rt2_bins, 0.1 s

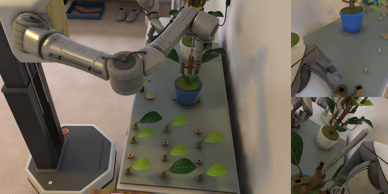R 705 -87 273, 0 0 -100, 27 96 0, 0, tips 17 41 134, 17 63 135, 7 49 67, -11 47 60. L 514 287 72, -30 -36 -89, -77 64 0, 23, tips 14 -23 134, 17 -78 136, 7 -47 80, -11 -43 71. Base. Camera 509 -1104 998, -2 73 -68, 100 2 -1

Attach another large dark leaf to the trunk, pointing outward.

0 128 127 126 129 128 128 254 128 128 128 128 128 128 128 128 128 128 128 128 128 128 128 128 128 128 198 128 128 128 128 128 128 128 128 128 128 128 128 128 128 128
